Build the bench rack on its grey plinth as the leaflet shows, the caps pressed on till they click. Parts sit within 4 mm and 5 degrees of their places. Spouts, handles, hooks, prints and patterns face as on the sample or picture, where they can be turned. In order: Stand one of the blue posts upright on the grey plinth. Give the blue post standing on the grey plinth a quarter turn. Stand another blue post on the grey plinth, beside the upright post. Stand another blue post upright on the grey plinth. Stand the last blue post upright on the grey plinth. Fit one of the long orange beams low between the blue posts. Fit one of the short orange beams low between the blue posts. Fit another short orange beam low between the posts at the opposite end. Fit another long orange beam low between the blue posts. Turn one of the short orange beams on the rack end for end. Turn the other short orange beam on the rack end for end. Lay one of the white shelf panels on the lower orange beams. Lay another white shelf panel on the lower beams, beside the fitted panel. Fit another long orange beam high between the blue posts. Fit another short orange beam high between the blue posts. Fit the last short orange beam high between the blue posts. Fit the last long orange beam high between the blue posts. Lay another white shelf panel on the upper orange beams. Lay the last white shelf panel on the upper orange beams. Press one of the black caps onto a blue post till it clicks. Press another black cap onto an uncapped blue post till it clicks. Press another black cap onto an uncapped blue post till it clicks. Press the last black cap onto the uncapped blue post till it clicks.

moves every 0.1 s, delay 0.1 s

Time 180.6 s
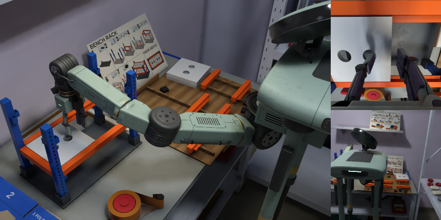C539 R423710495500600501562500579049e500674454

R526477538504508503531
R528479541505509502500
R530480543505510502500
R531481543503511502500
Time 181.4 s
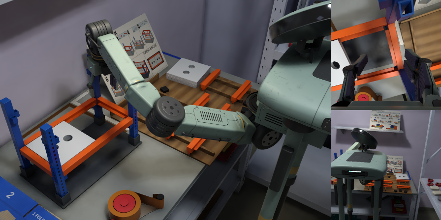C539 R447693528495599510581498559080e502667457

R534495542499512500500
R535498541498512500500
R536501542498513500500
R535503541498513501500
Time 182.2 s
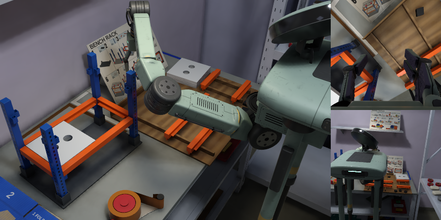C539 R475692563496600506596502528080e499664479

R535513538498513500500
R536514539498513499500
R535516538498513499500
R536517539498513500500
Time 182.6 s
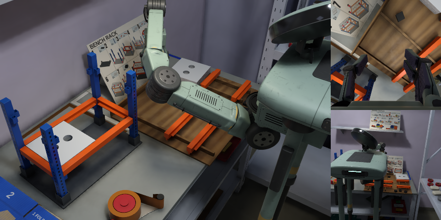C539 R492698582497600502600503506080e500665495

R535518537498512500500
R535519537499513499500
R535520536499512499500
R535520535500512499500
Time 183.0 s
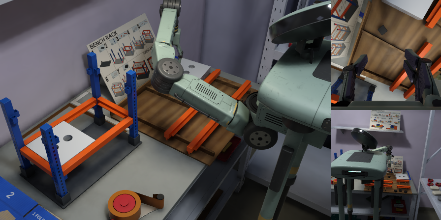C539 R508706599498600499599502486080e504668512

R535520534500512499500
R534519533500511499500
R533519533501510500500
R532519532501510500500
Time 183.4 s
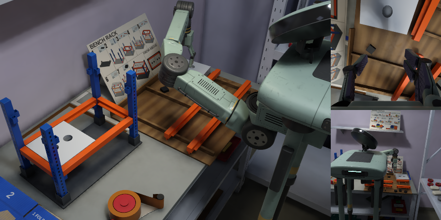C539 R523715613499600498595500469080e510672527

R530518529501510499500
R527516526502509499500
R522513521502507499500
R515509515501504499500
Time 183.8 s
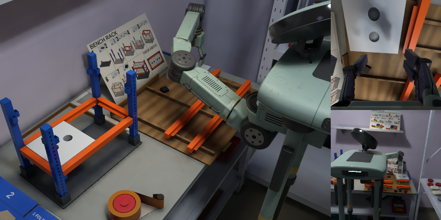C539 R536723626500600499590500456080e518677539

R508504508501502500500
hold
hold
R499500500
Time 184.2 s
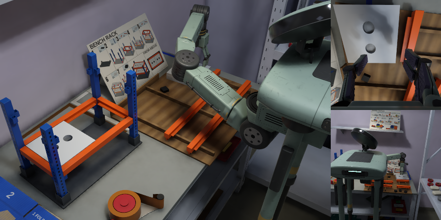C539 R540725631500600500588500452080e521678543

hold
R500503500
R500508500
R500517500
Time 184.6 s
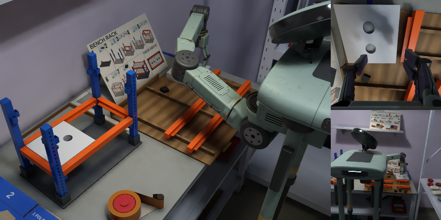C539 R540726631500600501588500452080e520678543

R501526500499501500500
R501529500
R501527500
R500522499
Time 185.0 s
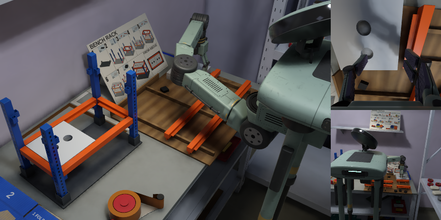C539 R540737631500600500587500451080e519683543

R500516500
R500510500
R500504500
hold
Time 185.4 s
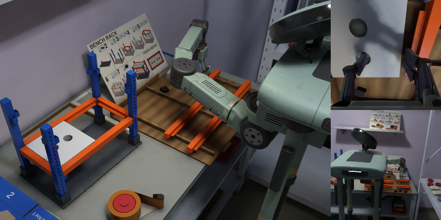C539 R540743630500600500587500451080e518686543

hold
R500500500500500500478
hold
hold
hold
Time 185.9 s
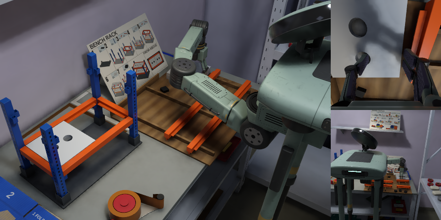C539 R540743630500600500587500451076e518687543

hold
hold
hold
hold
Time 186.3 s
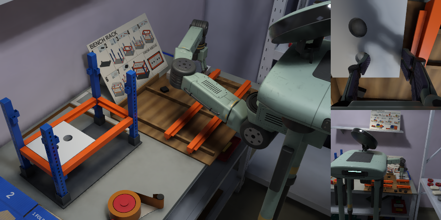C539 R540743630500600500587500451067e518687543

hold
hold
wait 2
R500497500
R500492500
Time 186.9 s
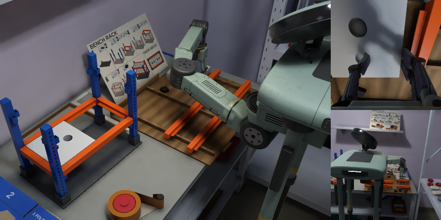C539 R540743630500600500587500451067e518687543

R500484500
R500477500
R500475500501500500500
R500481500
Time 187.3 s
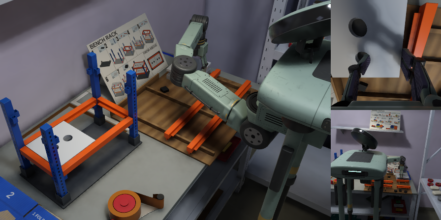C539 R540736630500600500587499451067e519684543

R500488500
hold
hold
R500499500
